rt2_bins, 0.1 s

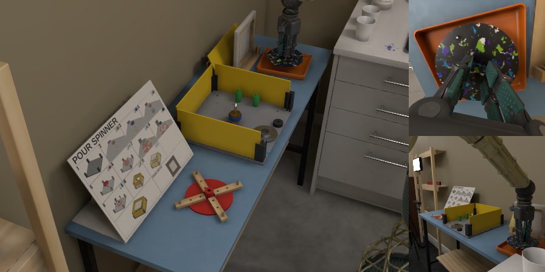R 740 -527 65, 1 0 -100, 89 -45 0, 24. Base. Camera 331 1327 1173, 30 -71 -64, -92 -38 -1

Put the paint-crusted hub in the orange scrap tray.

0 128 128 123 128 128 128 251 128 128 128
